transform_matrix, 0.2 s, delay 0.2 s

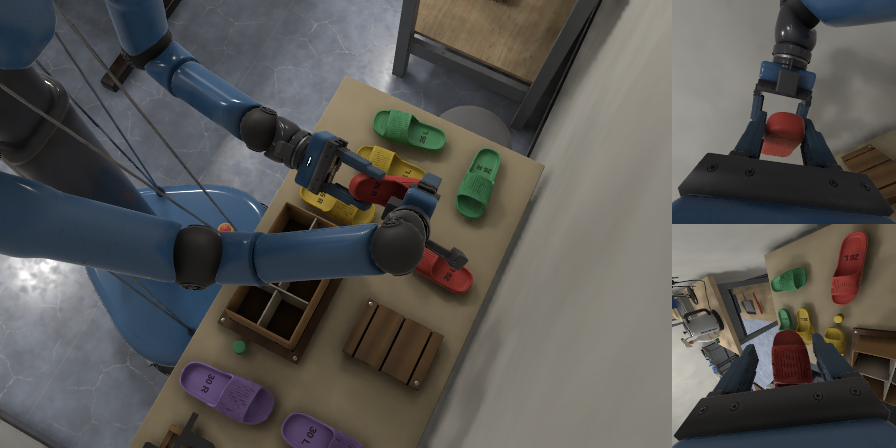R 606 162 308, -2 65 -76, 0 -76 -65, 76. L 520 132 337, 99 -11 11, -2 -79 -62, 48. Base. Camera 650 -255 1367, -14 28 -95, 89 45 0
right matrix: 1.000 0.005 -0.017 0.606 0.014 -0.764 0.646 0.162 -0.010 -0.646 -0.763 0.308; gripper: 0.076
left matrix: -0.156 -0.019 0.988 0.520 -0.608 -0.786 -0.111 0.132 0.778 -0.618 0.111 0.337; gripper: 0.048
base: 0.000 0.000 0.000

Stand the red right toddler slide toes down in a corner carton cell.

right matrix: 1.000 0.005 -0.017 0.606 0.015 -0.763 0.646 0.144 -0.009 -0.646 -0.763 0.329; gripper: 0.084
left matrix: 0.029 -0.067 0.997 0.498 -0.481 -0.875 -0.045 0.122 0.876 -0.479 -0.057 0.317; gripper: 0.045
